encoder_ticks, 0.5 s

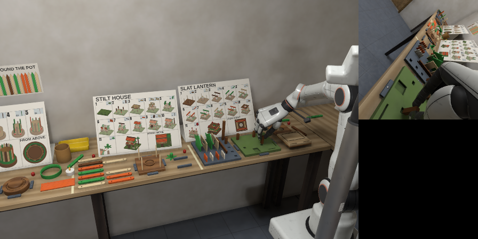R joints 16 5 112 27 73 -153, 576 4 65, 35 -2 -94, 6 100 0, 0, tips 20 51 177, 23 79 179, 9 63 94, -15 59 84, -31 57 76. Torso joints 312. Base. Camera -592 793 871, 85 -25 -46, -29 -96 -1
2229,2110,3320,2354,2878,311,0,20,51,177,23,79,179,9,63,94,-15,59,84,-31,57,76,312,0,0,2048

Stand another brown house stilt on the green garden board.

2233,2126,3323,2362,2880,301,0,21,57,175,24,74,177,9,62,94,-15,60,83,-31,57,76,312,0,0,2048
